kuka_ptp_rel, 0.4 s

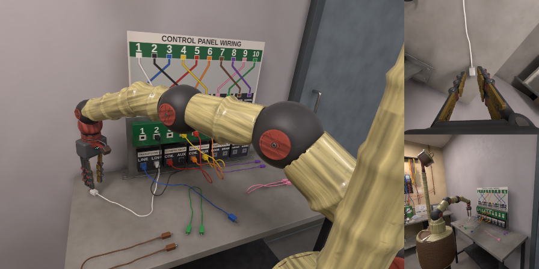R joints -38 58 24 28 1 65 -6, 696 522 69, 4 5 -100, -69 73 0, 30. Torso joints 260. Base. Camera -116 371 612, 87 -28 -40, -27 -96 8

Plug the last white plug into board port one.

PTP_REL {A1 -0.11, A2 0.99, A3 -0.69, A4 -0.62, A5 -0.12, A6 0.61, A7 -0.24}
